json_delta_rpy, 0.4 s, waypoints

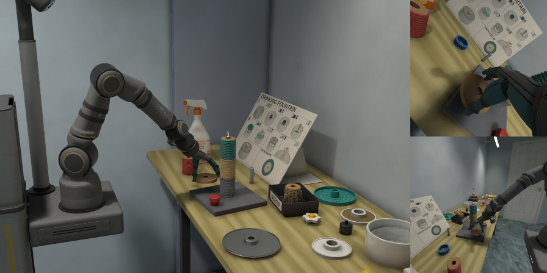R 492 70 74, -2 -1 -100, 99 14 -2, 81, tips 6 6 106, 19 105 96, 3 96 104. Base. Camera -49 -1522 722, 31 91 -28, 94 -33 0

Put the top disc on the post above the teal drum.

{"arm": {"position": {"x": 2.6, "y": -6.4, "z": 176.7}, "rotation": {"roll": 0.2, "pitch": 0.0, "yaw": -4.1}, "grip": 0.83, "thumb": {"thumb_x": 0.8, "thumb_y": 14.8, "thumb_z": 0.9}, "index": {"index_x": -0.1, "index_y": 0.1, "index_z": -0.1}, "middle": {"middle_x": 0.7, "middle_y": -13.3, "middle_z": 2.5}}, "base": {"forward": 0.1, "left": 0.0, "turn_left": 0.0}}
